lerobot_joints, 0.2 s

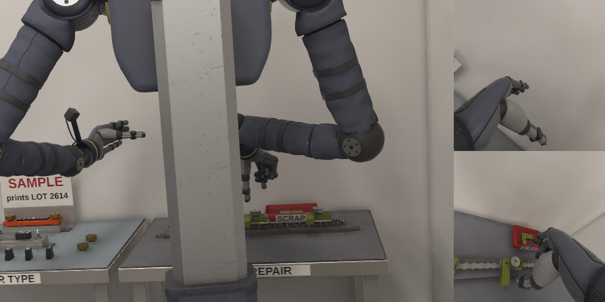R joints -1 21 -49 112 -33 -88 88, 400 -135 113, 18 -1 -98, 80 -58 15, 47, tips 15 5 124, 15 89 125, 6 43 74, -10 41 65, -22 40 58. L joints -16 37 -20 106 16 20 98, 456 159 278, 39 -92 6, -91 -40 -11, 96, tips 15 12 123, 21 -106 124, 4 -106 125, -13 -107 122, -28 -104 102. Torso joints 930. Camera -1419 21 527, 98 -5 -17, -6 -100 -6
{"right_j1.pos": -0.9, "right_j2.pos": 20.7, "right_j3.pos": -48.7, "right_j4.pos": 112.3, "right_j5.pos": -32.5, "right_j6.pos": -88.0, "right_j7.pos": 87.6, "right_grip.pos": 49, "right_thumb_x.pos": 14.5, "right_thumb_y.pos": 4.5, "right_thumb_z.pos": 123.7, "right_index_x.pos": 14.8, "right_index_y.pos": 89.0, "right_index_z.pos": 125.3, "right_middle_x.pos": 6.4, "right_middle_y.pos": 43.2, "right_middle_z.pos": 73.7, "right_ring_x.pos": -10.1, "right_ring_y.pos": 40.7, "right_ring_z.pos": 64.6, "right_little_x.pos": -22.0, "right_little_y.pos": 39.7, "right_little_z.pos": 57.7, "left_j1.pos": -15.9, "left_j2.pos": 36.8, "left_j3.pos": -19.8, "left_j4.pos": 105.9, "left_j5.pos": 15.8, "left_j6.pos": 19.9, "left_j7.pos": 98.1, "left_grip.pos": 100, "left_thumb_x.pos": 15.0, "left_thumb_y.pos": 12.0, "left_thumb_z.pos": 123.1, "left_index_x.pos": 21.1, "left_index_y.pos": -105.6, "left_index_z.pos": 124.2, "left_middle_x.pos": 4.0, "left_middle_y.pos": -106.2, "left_middle_z.pos": 125.3, "left_ring_x.pos": -12.6, "left_ring_y.pos": -106.9, "left_ring_z.pos": 121.5, "left_little_x.pos": -28.1, "left_little_y.pos": -104.4, "left_little_z.pos": 102.2, "t1.pos": 930.1}

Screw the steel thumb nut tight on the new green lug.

{"right_j1.pos": -2.6, "right_j2.pos": 26.6, "right_j3.pos": -51.1, "right_j4.pos": 117.1, "right_j5.pos": -34.6, "right_j6.pos": -81.8, "right_j7.pos": 87.5, "right_grip.pos": 49, "right_thumb_x.pos": 14.5, "right_thumb_y.pos": 4.5, "right_thumb_z.pos": 124.7, "right_index_x.pos": 14.7, "right_index_y.pos": 89.1, "right_index_z.pos": 125.2, "right_middle_x.pos": 6.5, "right_middle_y.pos": 43.4, "right_middle_z.pos": 73.4, "right_ring_x.pos": -10.1, "right_ring_y.pos": 40.7, "right_ring_z.pos": 65.9, "right_little_x.pos": -21.0, "right_little_y.pos": 39.7, "right_little_z.pos": 59.3, "left_j1.pos": -16.0, "left_j2.pos": 36.8, "left_j3.pos": -19.7, "left_j4.pos": 106.0, "left_j5.pos": 15.8, "left_j6.pos": 19.9, "left_j7.pos": 98.1, "left_grip.pos": 100, "left_thumb_x.pos": 15.0, "left_thumb_y.pos": 12.0, "left_thumb_z.pos": 123.1, "left_index_x.pos": 21.1, "left_index_y.pos": -105.6, "left_index_z.pos": 124.2, "left_middle_x.pos": 4.0, "left_middle_y.pos": -106.2, "left_middle_z.pos": 125.3, "left_ring_x.pos": -12.6, "left_ring_y.pos": -106.9, "left_ring_z.pos": 121.5, "left_little_x.pos": -28.1, "left_little_y.pos": -104.4, "left_little_z.pos": 102.2, "t1.pos": 930.2}
